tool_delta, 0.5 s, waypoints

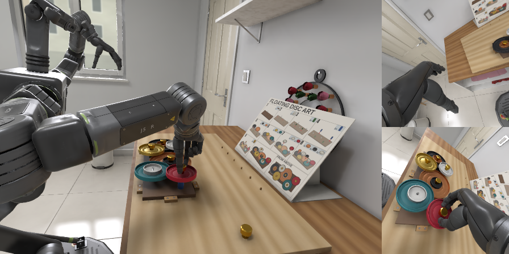R -9 268 537, 0 100 -1, 14 1 99, 30, tips 15 24 125, 23 69 125, 6 69 125, -10 40 66, -21 39 59. L -414 23 1060, 0 100 0, -89 0 -46, 96, tips 15 12 123, 21 -106 124, 4 -106 125, -13 -107 122, -28 -104 102. Base. Camera 372, 2 27 96, 100 -7 0

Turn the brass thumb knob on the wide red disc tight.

R498502500499499377500t500499500i501500500m500500500r500500500l500500500 L500499500 B500500500
